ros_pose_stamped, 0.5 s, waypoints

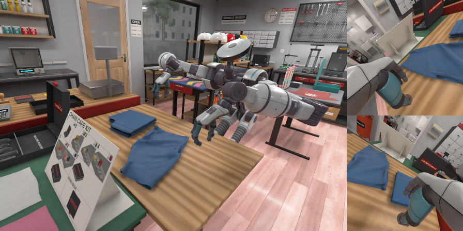R 675 -191 196, 0 0 -100, 100 5 0, 60, tips 21 18 153, 30 98 155, 6 98 155. L 840 362 161, -1 0 -100, -98 22 1, 43, tips 22 -26 153, 30 -89 155, 6 -89 154. Base. Camera 1407 804 572, -60 -70 -39, -77 64 5
right_pose: {position: {x: 0.6750, y: -0.1911, z: 0.1956}, orientation: {x: -0.691, y: -0.723, z: -0.003, w: 0.000}}
right_gripper: {position: 0.0599}
right_thumb: {thumb_x: 0.0213, thumb_y: 0.0177, thumb_z: 0.1533}
right_index: {index_x: 0.0297, index_y: 0.0978, index_z: 0.1547}
right_middle: {middle_x: 0.0059, middle_y: 0.0981, middle_z: 0.1545}
left_pose: {position: {x: 0.8399, y: 0.3621, z: 0.1607}, orientation: {x: 0.625, y: -0.781, z: -0.001, w: 0.002}}
left_gripper: {position: 0.0425}
left_thumb: {thumb_x: 0.0217, thumb_y: -0.0263, thumb_z: 0.1534}
left_index: {index_x: 0.0300, index_y: -0.0894, index_z: 0.1550}
left_middle: {middle_x: 0.0060, middle_y: -0.0890, middle_z: 0.1543}
base: {forward: 0.0000, left: 0.0000, turn_left: 0.000}

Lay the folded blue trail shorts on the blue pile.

right_pose: {position: {x: 0.6749, y: -0.1914, z: 0.1955}, orientation: {x: -0.691, y: -0.723, z: -0.004, w: 0.000}}
right_gripper: {position: 0.0598}
right_thumb: {thumb_x: 0.0212, thumb_y: 0.0180, thumb_z: 0.1533}
right_index: {index_x: 0.0296, index_y: 0.0976, index_z: 0.1547}
right_middle: {middle_x: 0.0059, middle_y: 0.0980, middle_z: 0.1545}
left_pose: {position: {x: 0.8399, y: 0.3621, z: 0.1609}, orientation: {x: 0.625, y: -0.781, z: -0.002, w: 0.002}}
left_gripper: {position: 0.0430}
left_thumb: {thumb_x: 0.0216, thumb_y: -0.0264, thumb_z: 0.1534}
left_index: {index_x: 0.0300, index_y: -0.0901, index_z: 0.1550}
left_middle: {middle_x: 0.0060, middle_y: -0.0891, middle_z: 0.1542}
base: {forward: -0.0006, left: -0.0801, turn_left: 0.077}
